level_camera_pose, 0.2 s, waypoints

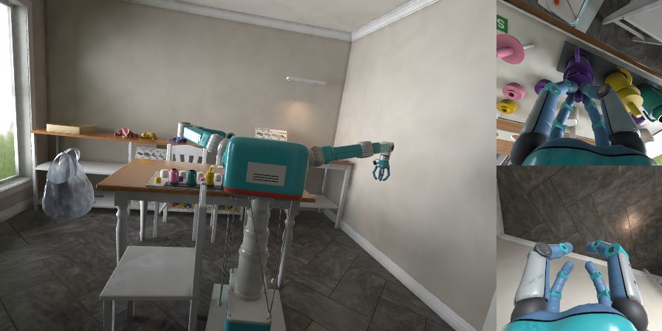R 922 316 1715, -1 100 -1, 31 1 95, 31, tips 0 -22 123, 22 0 123, 0 22 123, -22 0 123. L -94 368 1710, 0 100 1, -22 1 -98, 8, tips 0 9 123, 11 0 123, 0 -12 123, -10 0 124. Base. Camera 509, 2 19 98, 99 -12 0
R730579679499600499531501595031t500500500i500500500m500500500r500500500 L477592678500600501478501402008t500500500i500500500m500500500r500500500 B500500500

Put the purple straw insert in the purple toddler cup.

Rm500499500r501500500 L476594677500600501478501402000t500492496i491500495m500512494r511500495
